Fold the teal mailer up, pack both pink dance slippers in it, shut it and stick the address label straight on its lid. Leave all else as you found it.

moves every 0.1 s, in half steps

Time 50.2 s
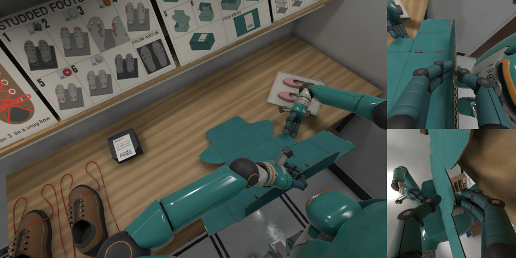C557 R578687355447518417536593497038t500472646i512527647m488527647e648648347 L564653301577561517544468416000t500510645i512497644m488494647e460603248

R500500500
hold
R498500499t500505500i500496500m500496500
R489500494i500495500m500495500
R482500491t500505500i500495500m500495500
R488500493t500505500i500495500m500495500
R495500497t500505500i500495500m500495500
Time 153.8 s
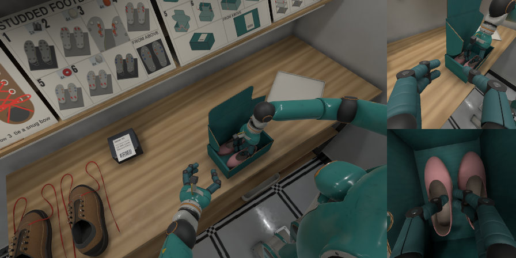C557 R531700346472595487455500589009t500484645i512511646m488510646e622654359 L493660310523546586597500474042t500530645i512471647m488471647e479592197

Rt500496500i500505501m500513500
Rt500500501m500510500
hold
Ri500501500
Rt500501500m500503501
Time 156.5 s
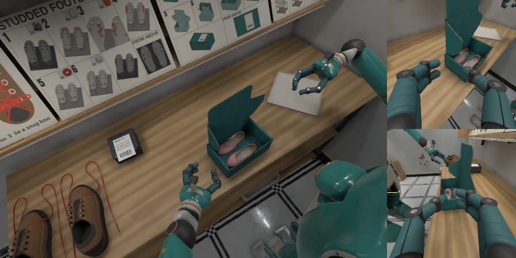C557 R585646382416526452450500587015t500483646i512515646m488516646e678660356 L493660310523546586597500474042t500530645i512471647m488471647e479592197

R504498505498500503500
R500500500
hold
hold
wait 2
R498502499
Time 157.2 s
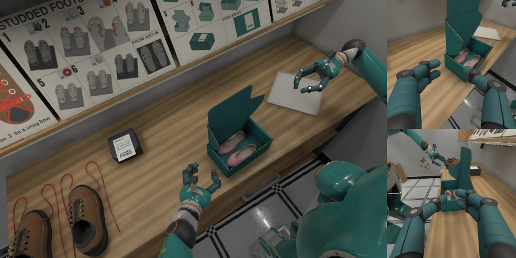C557 R586646383416524452450500587015t500483646i512515646m488516646e678660356 L493660310523546586597500474042t500530645i512471647m488471647e479592197

hold
hold
hold
B496503502
B486509508
B474517515
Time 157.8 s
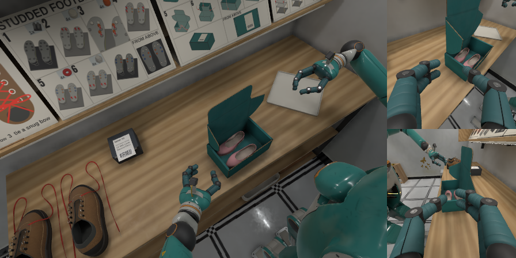C557 R584647381416524451449500586015t500483646i512515646m488516646e677660353 L493660307522546586597500475042t500530645i512471647m488471647e480592193

B467522519
B467522518
B475516514
B489507507
hold
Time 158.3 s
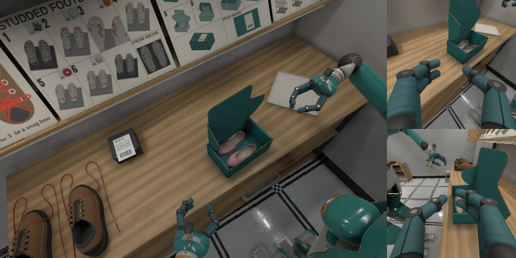C557 R577645360419524446445500583015t500483646i512515646m488516646e671660340 L489660281517545587598500481042t500530645i512471647m488471647e483592169

hold
hold
hold
hold
hold
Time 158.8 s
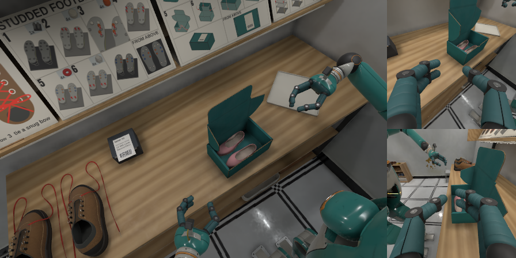C557 R577646362419524446445500583015t500483646i512515646m488516646e671660341 L489660283517546587598500481042t500530645i512471647m488471647e483592170

hold
hold
hold
hold
R498498503t500495500i500506500m500505500 L505500508e494506501
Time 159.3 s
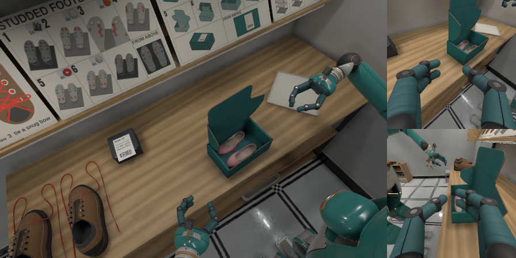C557 R577646362419524446445500583015t500483646i512515646m488516646e671660341 L489660283517546587598500481042t500530645i512471647m488471647e483592170

R496498507t500487500i500514500m500513500 L510502514
R495498508 L513502516
R495498508 L512504515497500501500e490492522
R493496507 L506500513
R493498507 L505502510
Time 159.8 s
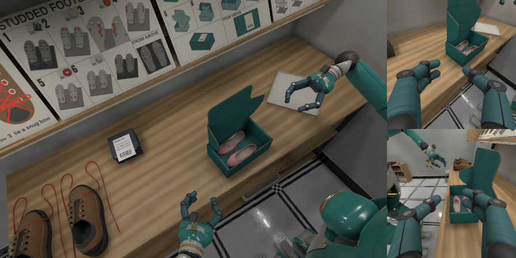C557 R575645364419524446445500583041t500471646i512529646m488528646e669659343 L492660287517547587598500481042t500530645i512471647m488471647e481592174

R496498507 L508500513499500502500
R497498505 L513500513
R496496507 L511502512498500499500
R496498507 L511502512
R496498507 L508500513e493526503
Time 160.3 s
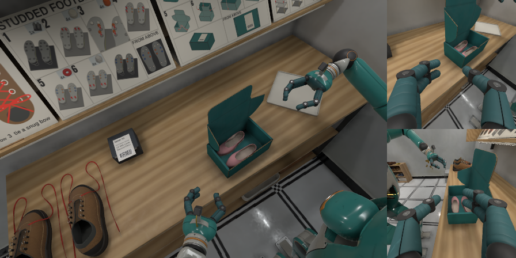C557 R574645366419524446445500583041t500470646i512529646m488529646e667658344 L495661290517548586598500481042t500530645i512471647m488471647e479598174

R494498506 L507502512497500501500e494530498
R494498506 L508502510e494530501
R496500507 L510502511e494530501
R496496507 L508500513e495530504
R496496507 L508500513e495530504
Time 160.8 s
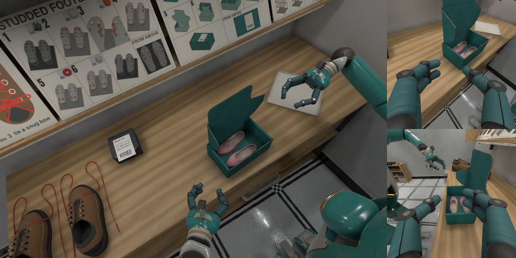C557 R573644367419524446445500583041t500470646i512529646m488529646e665657345 L497661294517549586598500481042t500530645i512471647m488471647e477606174

R496498507 L508500513497500501500e494530501
R492496512 L515502521e492550509
R481490526 L535506549496500502500
R469488540 L555510574492500502500
R463486545 L563508586490500501500
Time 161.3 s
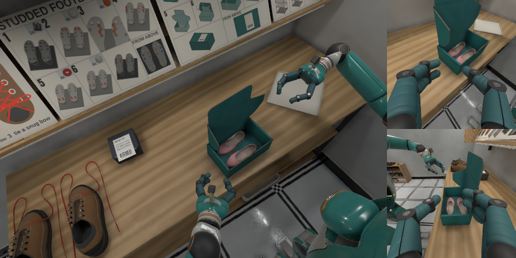C557 R568642373419524446444500583041t500470646i512529646m488529646e659653348 L505663304517553583598500481042t500530645i512471647m488471647e474629184

R463486545 L563510586491500503500
R462490537 L558518576491500503500
R459490530 L546526561
R459494526 L528536537497500501500
R461494523 L514544519497500501500e512524522
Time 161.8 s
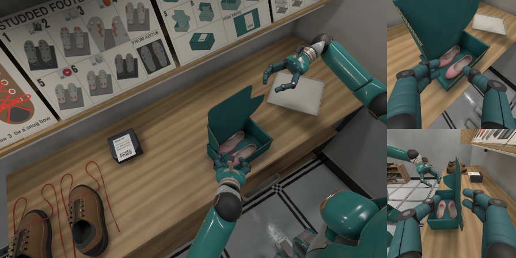C557 R557639382420524446444500583041t500470646i512529646m488529646e645644354 L518669323516558580598500480042t500530645i512471647m488471647e476649211

R470496516 L506538506
R479498510 L502524501
L500514500
L500504500
hold
